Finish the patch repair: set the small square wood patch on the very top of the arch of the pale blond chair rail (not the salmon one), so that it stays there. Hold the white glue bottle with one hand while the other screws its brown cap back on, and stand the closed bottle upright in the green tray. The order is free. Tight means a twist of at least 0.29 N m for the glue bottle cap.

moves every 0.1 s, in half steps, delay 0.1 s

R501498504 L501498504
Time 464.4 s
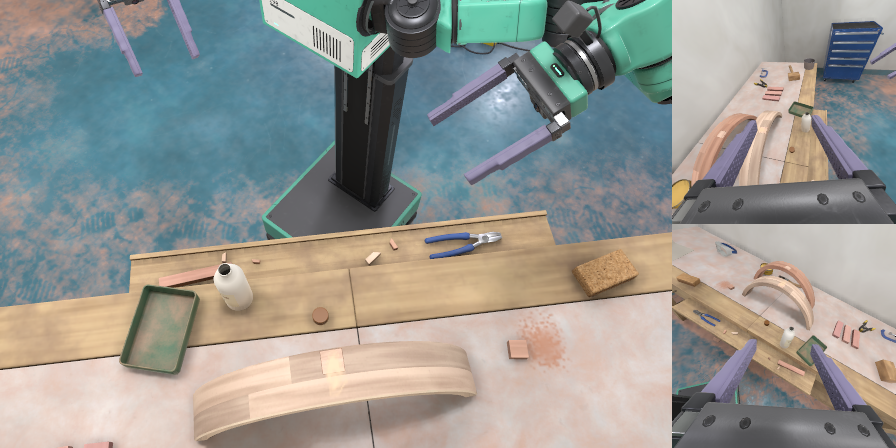C564 R437649389536560429417487446080e395667475 L535626334418547466461500592080e595643411

R500502498 L496504499
R501506492498500498500 L491514493
R501514480 L481530483
R501524467495500497500 L473544470
R502530457493502495500 L466556463
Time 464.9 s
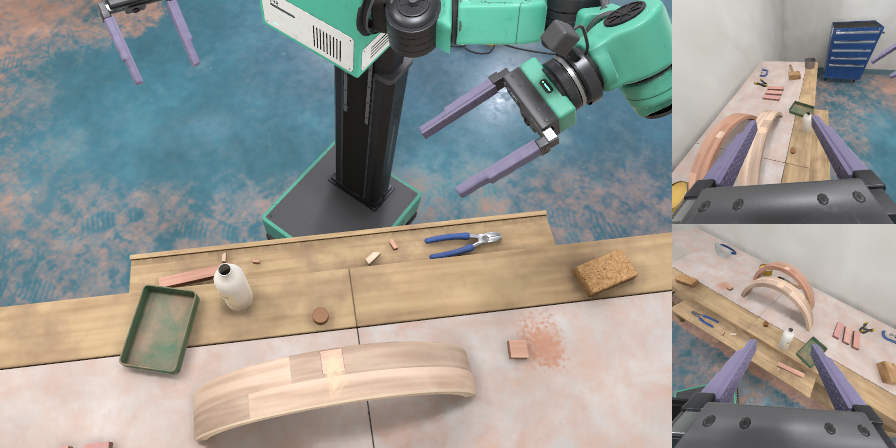C564 R438651386537559428417487446080e395668474 L532631331418547466461500592080e595644410

R501534455493502495500 L463562459
R503536455493502495500 L464564461
R504538457493504495500 L464562461
R504538461493504495500 L464562461
R505542463493504495500 L464564461
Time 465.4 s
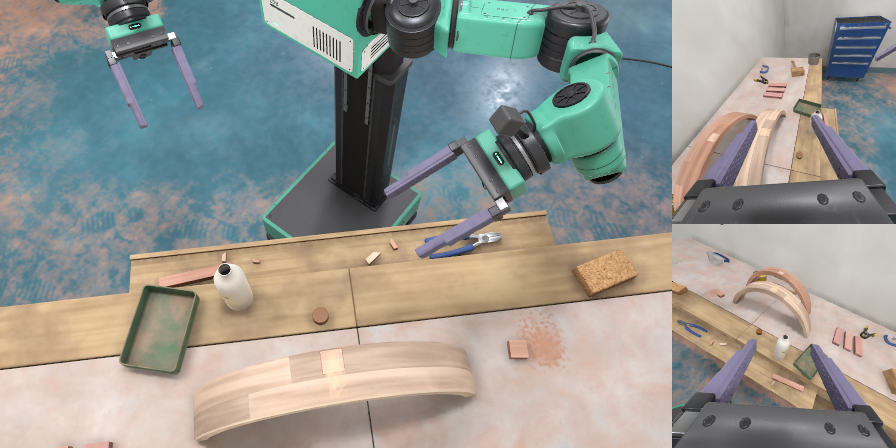C564 R438662373538553424415488449080e398675471 L522648319418547466462500592080e594647404

R505544463493506495500 L462566463502498498500
R505544463495506495500 L462568465508496497500
R505544465495506495500 L463570469523488494500
R507546467495508495500 L462572475541476492500
R506548471495508495500 L461576484559460491500
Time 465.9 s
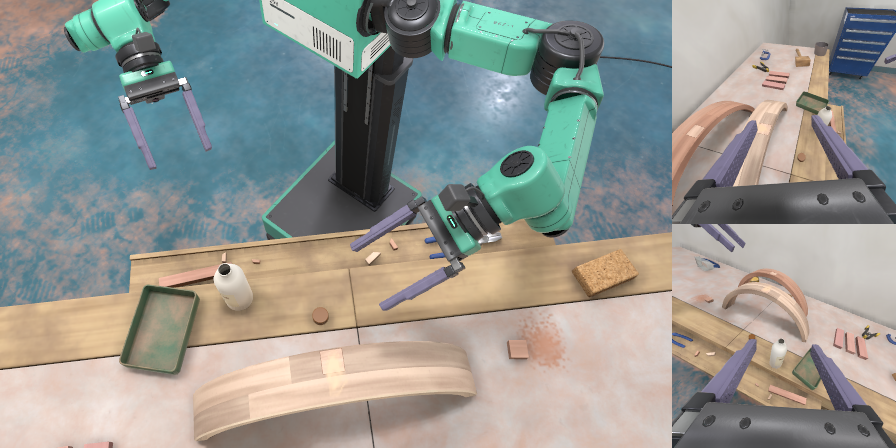C564 R440674362536548420412490454080e401682469 L512668309422554468456489589080e591649394

R508550473497508494500 L462578490573448489500
R508550474497510494500 L463578497575438487500
R509552476497510494500 L465580507573430485500
R507552479499510496500 L466578519568424482500
R509554482499510496500 L468574529564420480500
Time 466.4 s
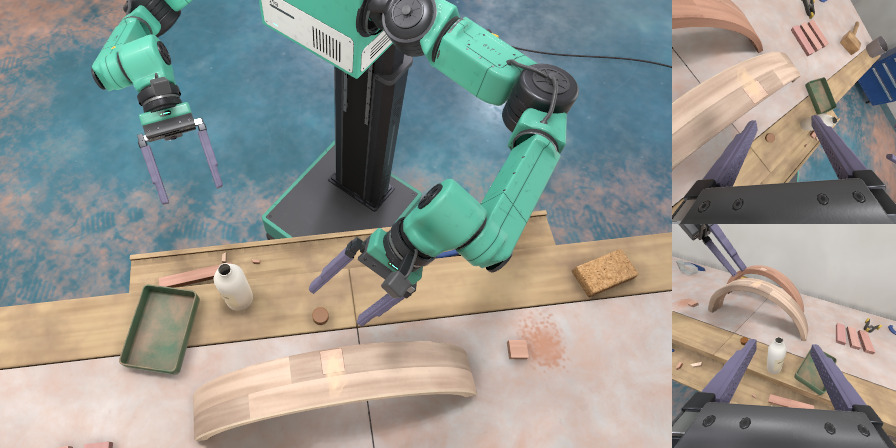C564 R442689353532544416408494462080e405689468 L501690307445580477418453532080e580655378

R510554486499510496500 L469570537557416477500e441526454
R510556488501510496500 L472570543551414474495
R511556490502510498500 L476572542542410471500
R511558492502510498500 L481578537538408470487
R513558494504510497500 L486578530528414472500
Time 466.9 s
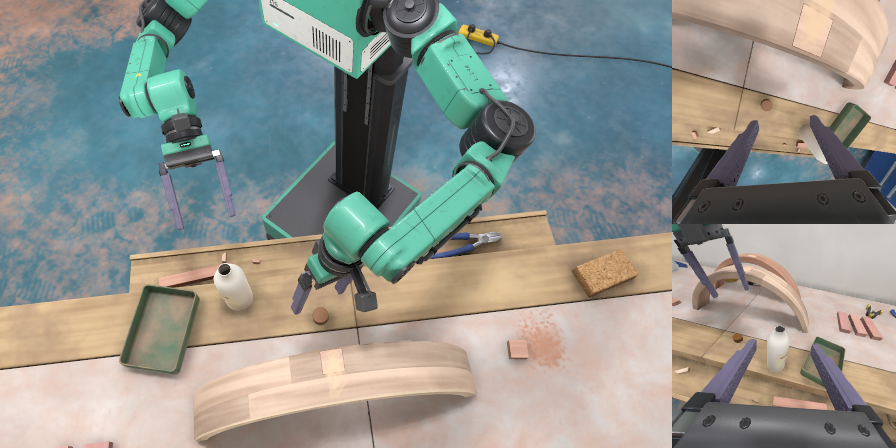C564 R445705349525544414404497471080e410695468 L494711317480598491421478442067e564663367

R514558498504510499500 L494580525520422475489
R514556500506510499500 L503580518511440482500
R517552504506510499500 L509578509504464489496
R513542504504508499500 L510564502501484496500
R509526505502506500500 L506542501
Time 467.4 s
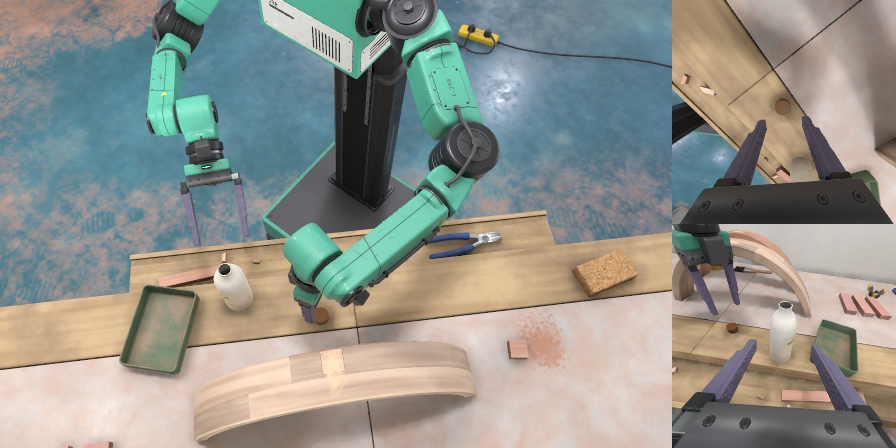C564 R449720348518547414402500480080e415701468 L494733321500600500462500408052e553670363

R505514505 L502522502
R501504504 L501506504500500500500
hold
L500498502
hold
hold
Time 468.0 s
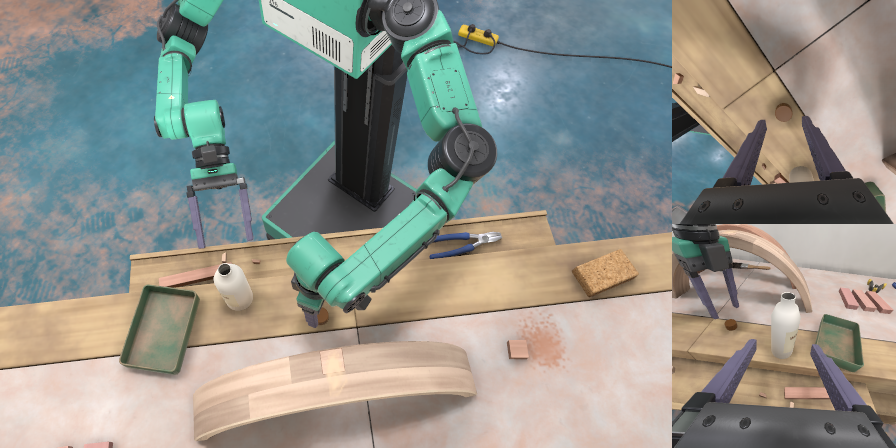C564 R449723348516548414402500482080e417703468 L494737321500600500463500407052e552672364

hold
R501496504 L499494506
hold
hold
hold
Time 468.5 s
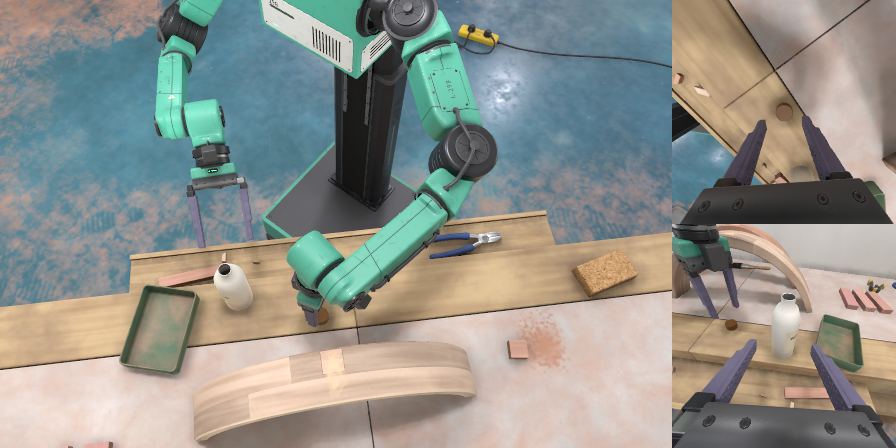C564 R450723348516548414402500481080e417703468 L494737321500600500462500407052e553672364

R502506488 L500508502
R506516471 L500518502
R509528450 L500532502
R511534438 L500542502
R513534435 L500544502
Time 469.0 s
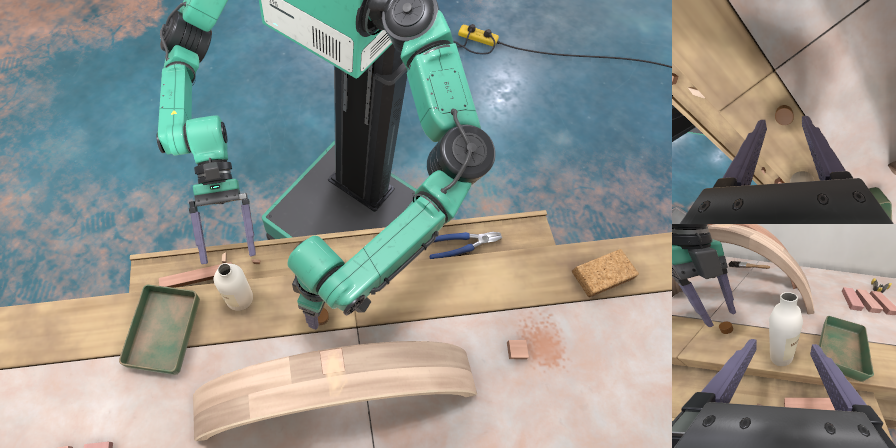C564 R451728340516548414402500481080e420703463 L494742321500600500462500407052e552673364

R511530442 L500536502
R508522458 L500526502
R504514475500502500500 L499516504
R500506490 L499506504
R500500500
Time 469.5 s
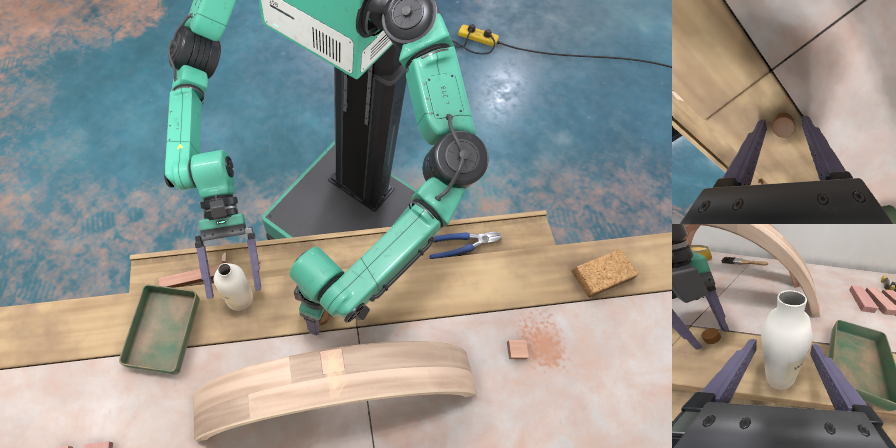C564 R453735327516549414402500482080e427701450 L494751321500600500462500407052e550676364

hold
R501498504500500500460 L500498502500500500460
R500498502500500500460 L500498502500500500460
R500498502500500500460 L501498504500500500460
R501498504500500500460 L501496504498500500469
R501498504500500500490
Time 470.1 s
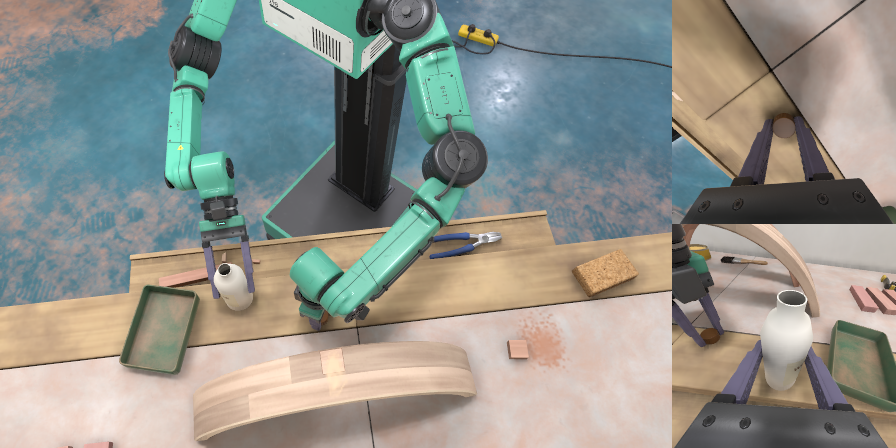C564 R453735327516549414402500482055e427700449 L494751321500600500462500407031e550676364

R501498504500500500490 L500498502500500500500
R501498504500500500490
hold
hold
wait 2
L499480504
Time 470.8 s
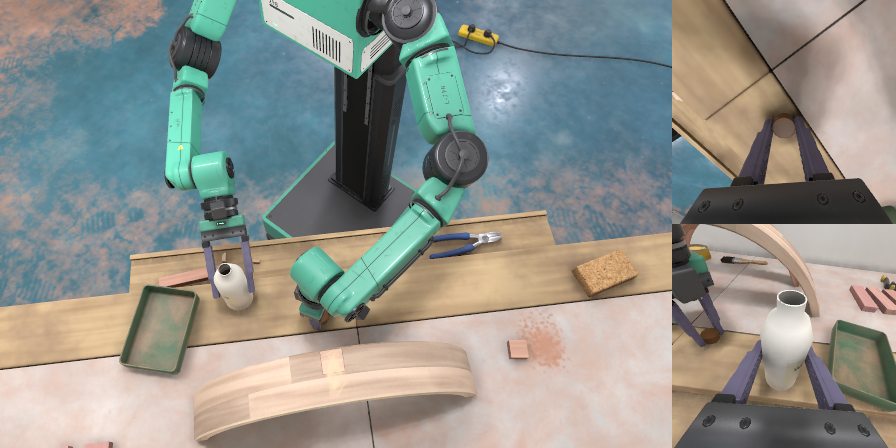C564 R453735327516549414402500482055e427701449 L494751321500600500462500407031e550676364

L497458505
L491430505
L483408507
L479400507500496500500
L475398508500490500500
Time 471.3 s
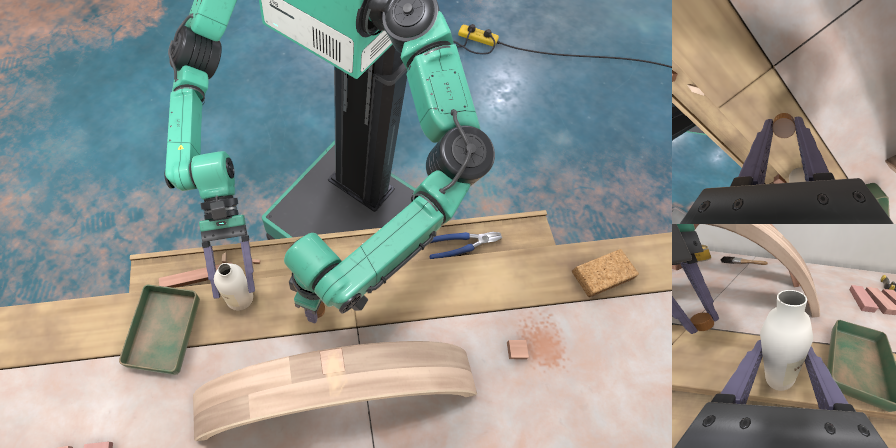C564 R453735327516549414402500482055e427701449 L492737321500600500462499407031e551672363

L467398511502484500500
L461404512502480498500
L446414516500478498500
L430428519500476500500
L414454523500476500500
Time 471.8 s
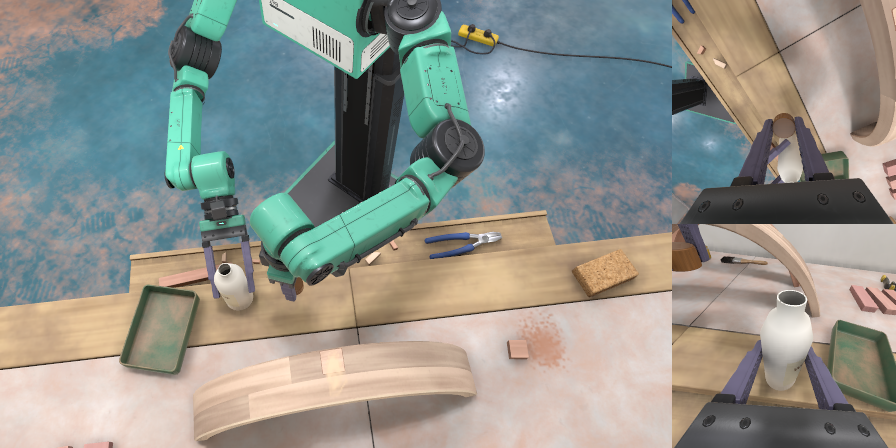C564 R453735327516549414402500482055e427701449 L482711324500600500477500403031e543665360

L405480526500476500500
L401496527498476500500
L407506524498478500500
L434516518498482502500
L467524511498488502500
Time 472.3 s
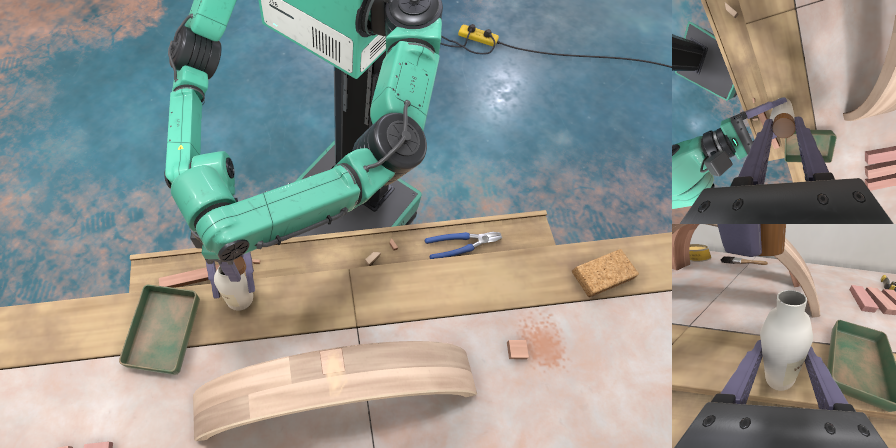C564 R453735327516549414402500482055e427701449 L457706330501600501499501400031e520661361

L491516505
L498506502
hold
hold
L503504504
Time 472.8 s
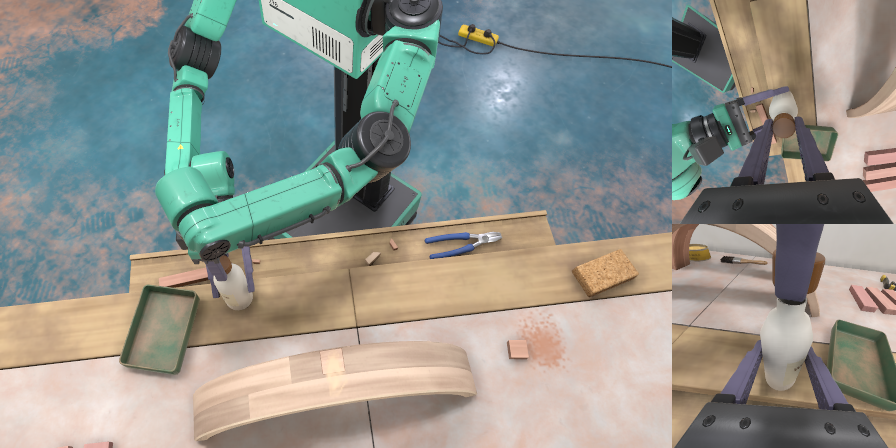C564 R453735327516549414402500482055e427701449 L453709331500600500505500400031e517662362

L503510504
L503514504
L501514504
L500512502
L500512502
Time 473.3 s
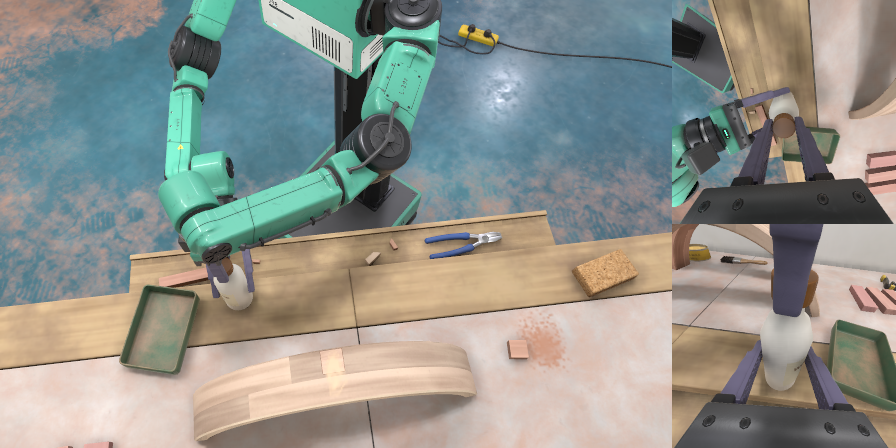C564 R453735327516549414402500482055e427701449 L453712331500600500505500400031e517664362

L501512504
L503510504
L502504502
hold
hold
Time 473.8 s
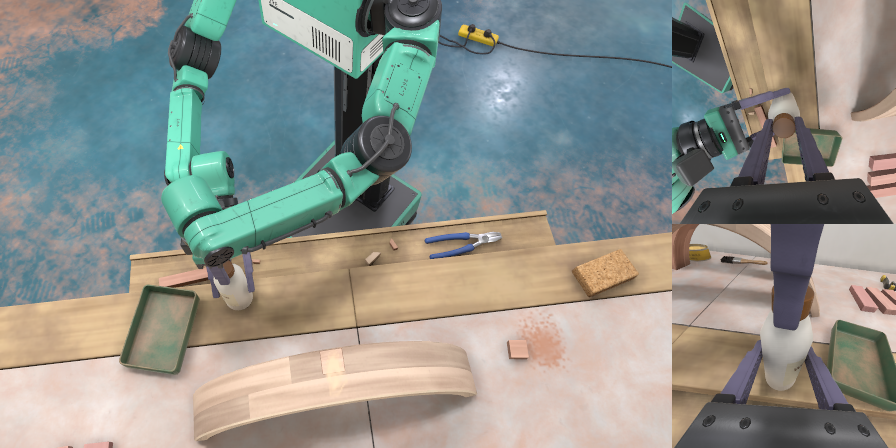C564 R453735327516549414402500482055e427701449 L453715331500600500505500400031e518665362

L500502502500522500500
L502502502500550500500
L500502502498578500500
L500504502498598500500
L500504500500608500500
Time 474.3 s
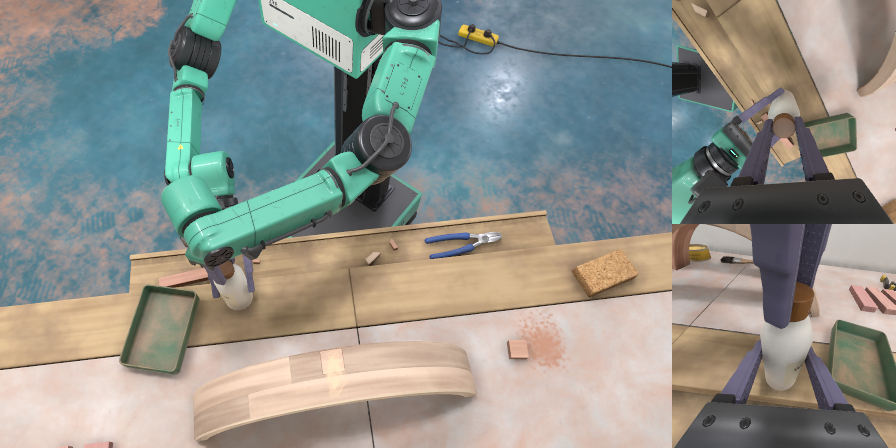C564 R453735327516549414402500482055e427701449 L453715331500600500462500407031e518664362

L500504500500610500500
L500504502498612500500
L500504502498612500500
L500504500500610500500
L500504500500610500500
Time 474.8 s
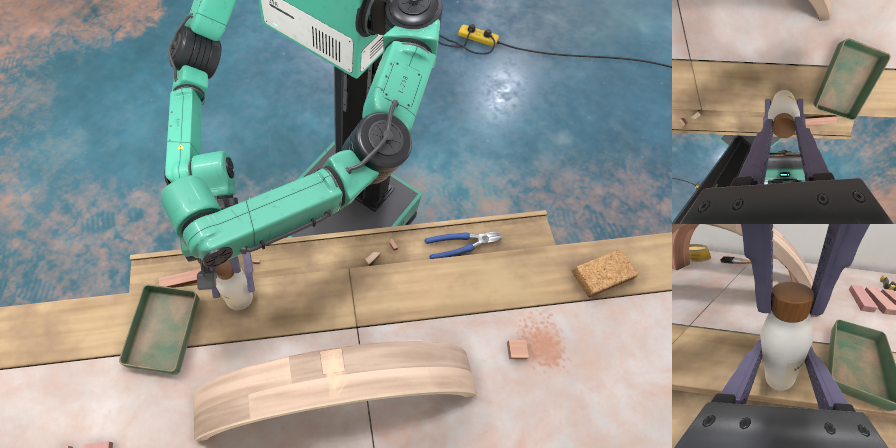C564 R453735327516549414402500482055e427701449 L453715331500600500401500484031e517663362

L500504502500612500500
L500504502500612500500
L500504502500610500500
L500504502500610500500
L500504502500612500500
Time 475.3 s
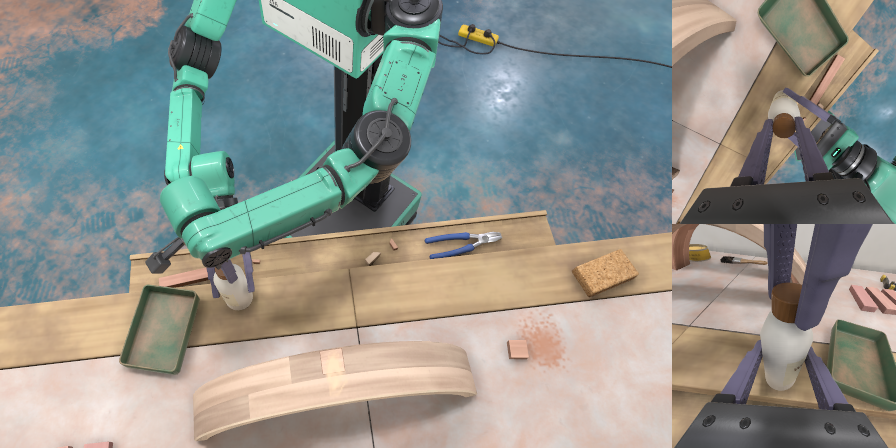C564 R453735327516549414402500482055e427701449 L452715331500600500436500577031e517662362

L500504502500612500500
L500504502500610500500
L500504502500610500500
L500504502500612500500
L500504502500612500500
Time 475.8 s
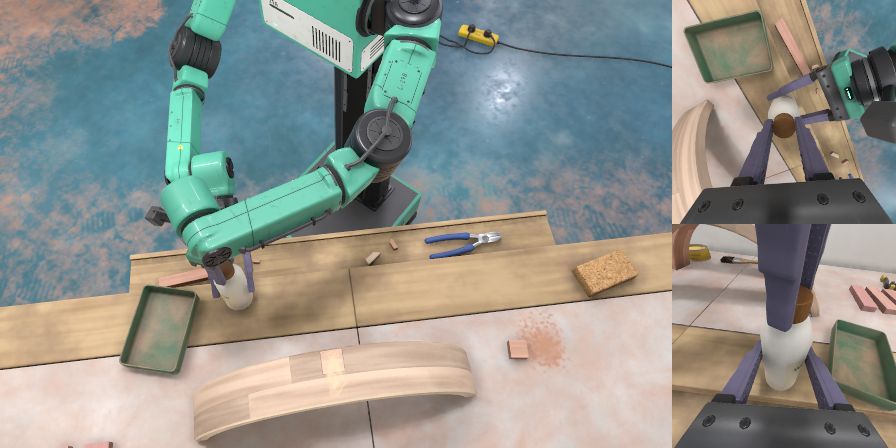C564 R453735327516549414402500482055e427701449 L452715331500600500533500594031e518661362

L500504502500610500500
L500504502500610500500
L500504502500612500500
L502504502500606500500
L502502502500584500500
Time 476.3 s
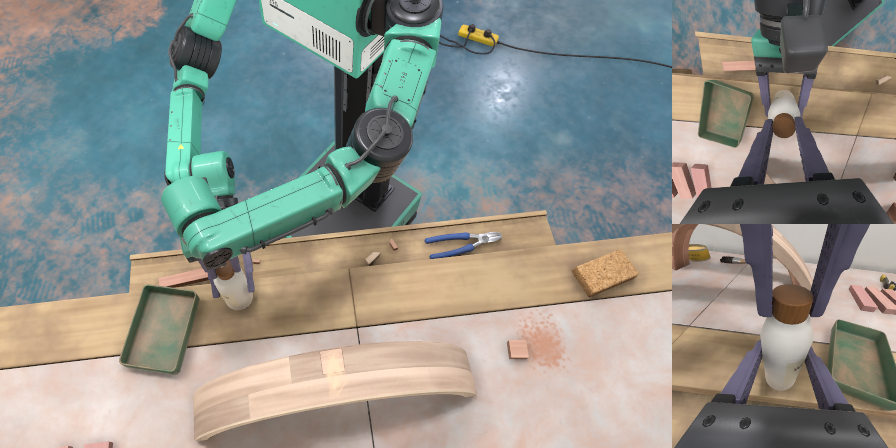C564 R453735327515549414401500483055e427701449 L452715331500600500598500521031e518661361

L500502502500560500500
L500502502500540500500
L501502504500530500500
L503502504500520500500
hold
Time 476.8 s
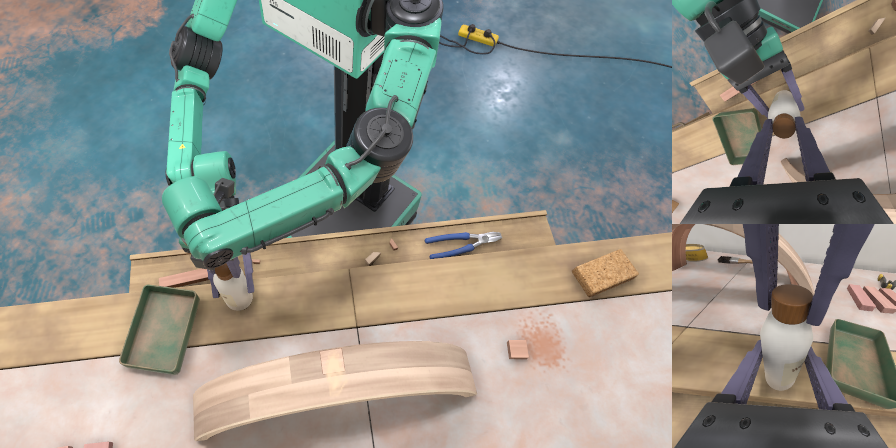C564 R453735327514549414401500484054e428701449 L452716331500600500598500480032e518660361

hold
L500502502500506498525
hold
L501502504500504500500
L503498504
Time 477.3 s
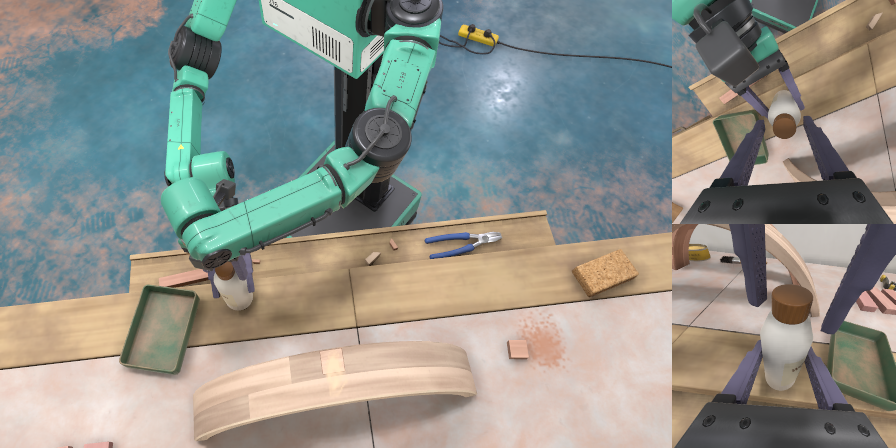C564 R453735327516549414402500482054e427701449 L452716331500600500597500478056e518660361

L503494504
L501474504
L501450504500498500500
L505430503500492500500
R500494502 L514422502500484500500
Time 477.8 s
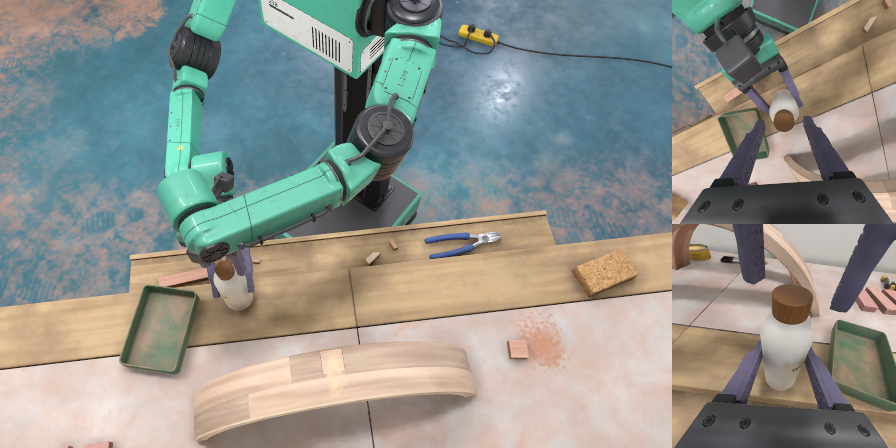C564 R453735327516549414402500482054e427701449 L453709331500600500598500479056e518658361

R492482501 L548448497498470500500
R483466496500502500500 L584482493496456501500
R474442492498510500500 L602508491492438501500
R460424490498518500500 L605520488488424502500
R435434484500520500500 L603526488484418504500
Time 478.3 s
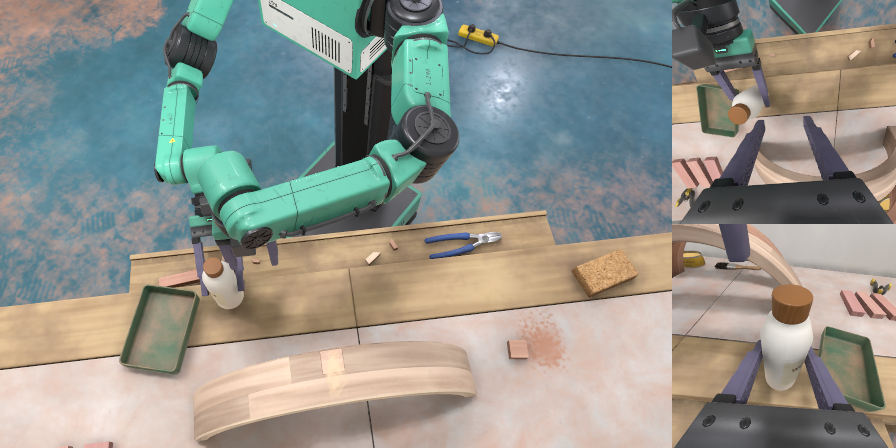C564 R449726325512549413401500487054e426699449 L471702329499600495598502520056e534656359

R412458477500520500500 L601526489481414507500
R403476472498518500500 L601526487477414511500
R403488472498516500500 L601524487474414514500
R416510476500514500500 L603524487472416518500
R431532484500512500500 L603524486473416522500
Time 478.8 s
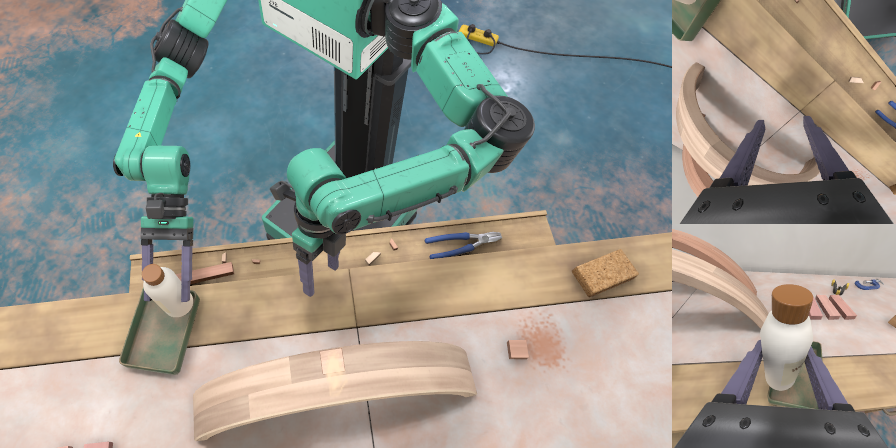C564 R425719318497549413400500503054e423692444 L498709324501596473553522582056e562658366

R459552494498508500500 L603522486474418528500
R486562500 L601522487473420532500
R499552504 L601522489473422536500
R501534506 L601520489472424541500
R503514506 L601520487470426545500
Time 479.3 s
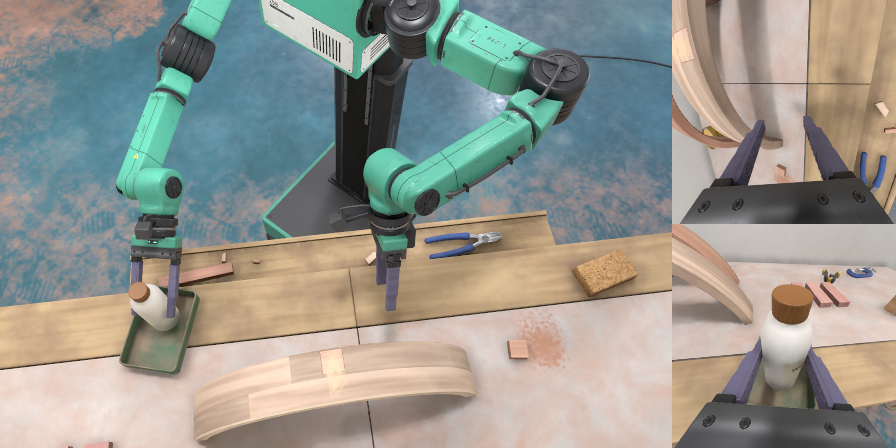C564 R417733315493549413400501508054e427691439 L527716320502587450475549584056e585654384

L601522487471428547500e535484574
L599524487471430551500e529494570
L599524487472434555500e522500565
L599524489472438557500e517508562
L599526489474444556503e515522560
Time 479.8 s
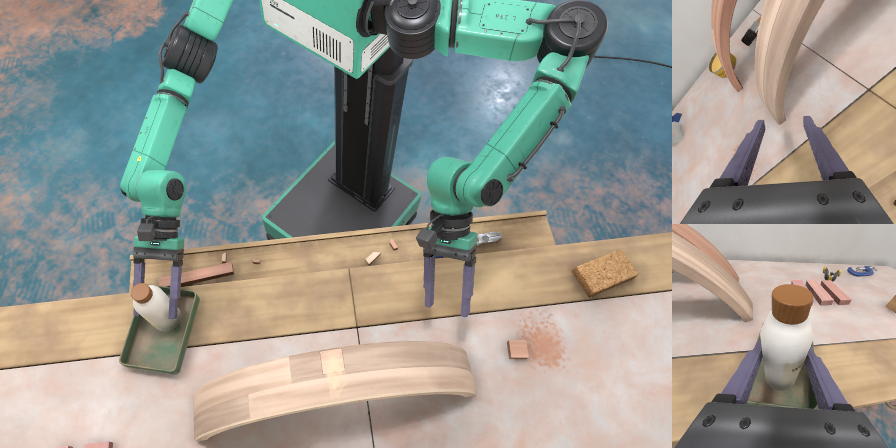C564 R417734316493549413400500508054e428691439 L554723315504572430412536532056e595649405

L598528489479454550500
L598530489484464539500
L598530491488476528500
L592528494492486517500
L572522495
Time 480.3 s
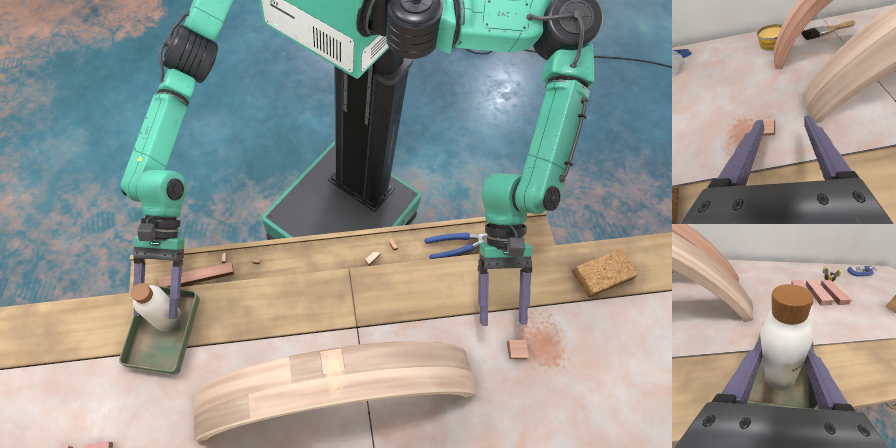C564 R418734316493549413400500508054e428691439 L581732312504561421400502496059e597655417

L546514497
L522504501
hold
L500498502498500500500
hold
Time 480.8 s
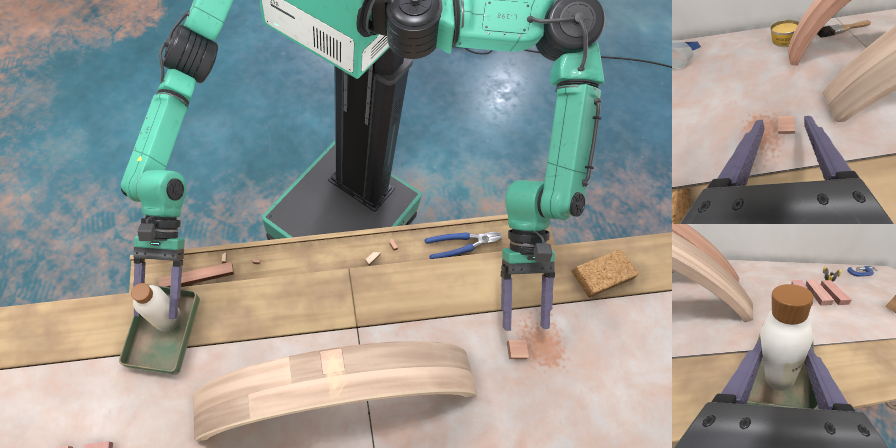C564 R418734316493549413400500508054e428691439 L590735311504560420400500495059e597653415

hold
R500498502500500500526
hold
L498496502
hold
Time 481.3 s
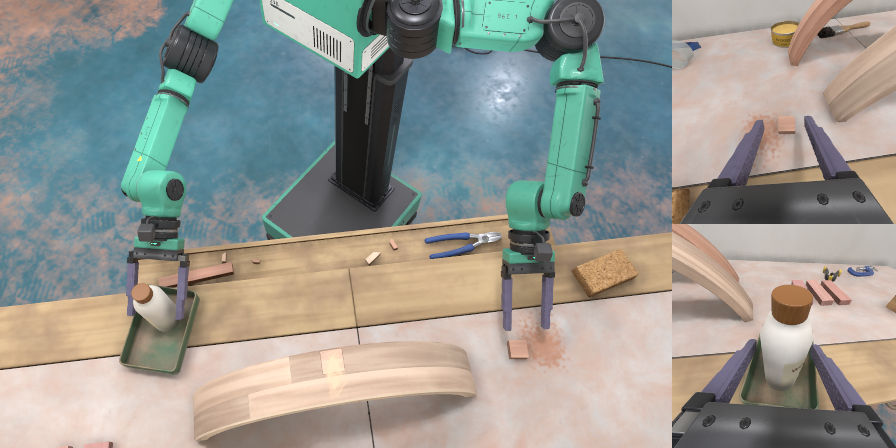C564 R418734315493549413400500508080e429691439 L590735311504560420400500495059e597653415

R499496506 L500498502
R501490518 L499506496
R503480536 L498516488
R505468562 L499530478
R504454582 L498540470
R506448592 L498542472
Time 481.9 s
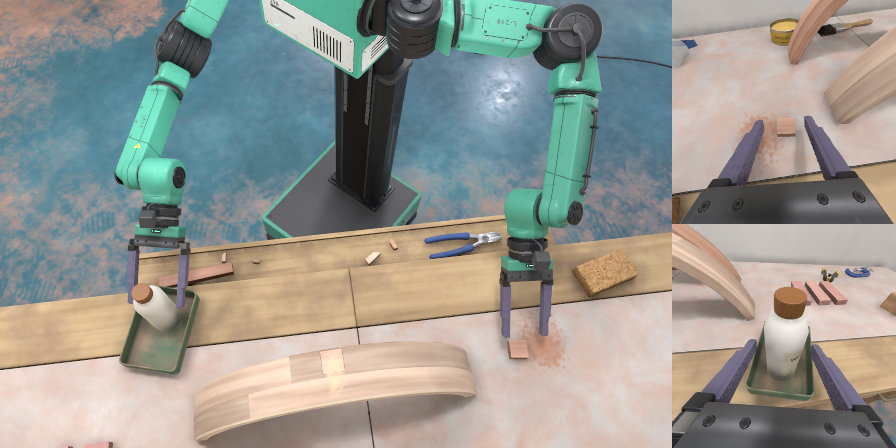C564 R418730323493548413400500508080e422695447 L590739308504560420400500495059e597657412

R507450590 L499538480
R506462570 L500528488
R505476546 L501518492
R501486522
hold
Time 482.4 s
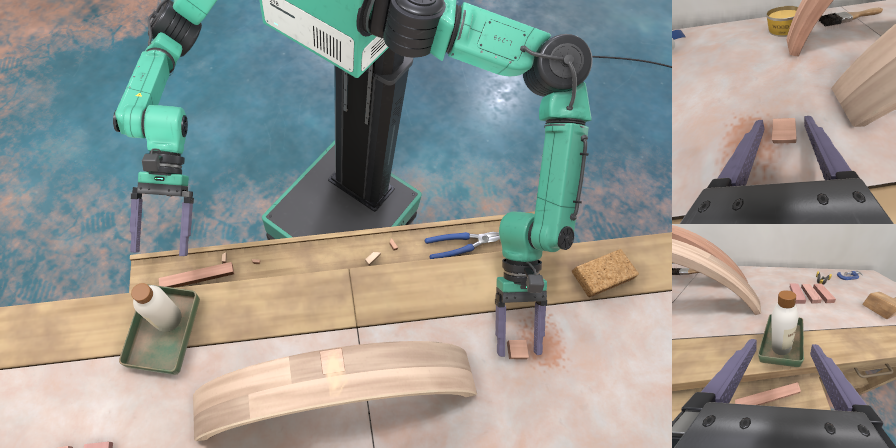C564 R420719342493548413400500508080e414699466 L590748302504560420400500495059e594664404

hold
R501498504 L498498502500500500460
R501498504 L501498504500500500460
L501496504500500500460
L500496502500500500490
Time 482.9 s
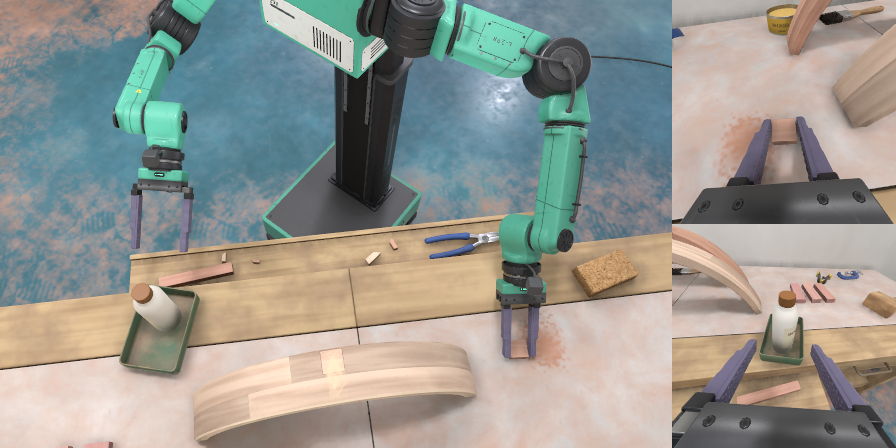C564 R420719343493549413400500508080e414699467 L590749302504560420400500495033e594664404

L498498502500500500490
L498498502500500500490
hold
hold
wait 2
L500480502
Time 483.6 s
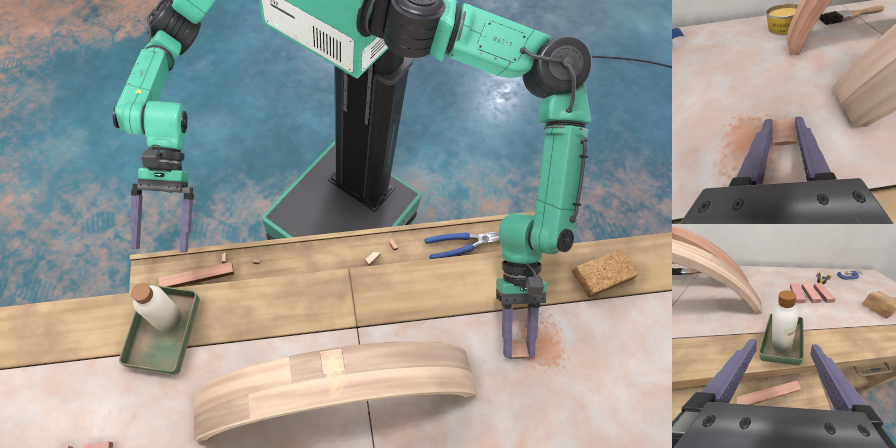C564 R420719343493549413400500508080e414699466 L590749302504560420400500495033e594664404

L496456503
L480430499
L460414492500498500500
L441414487e501472504
L425422483498496500500e500492498
